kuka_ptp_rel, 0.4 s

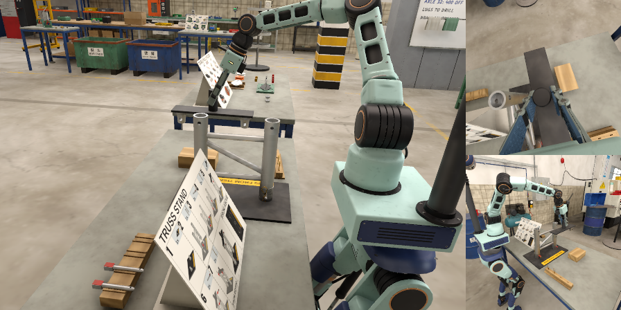R joints 91 44 66 88 -31 51 -23, 496 -400 340, 43 -1 -90, -2 -100 0, 34. Torso joints 391. Base. Camera 322 783 671, 7 -90 -42, -99 -10 4

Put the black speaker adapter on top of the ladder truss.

PTP_REL {A1 11.79, A2 -10.17, A3 11.55, A4 7.83, A5 7.02, A6 2.69, A7 0.98}
GRIP(0.0)
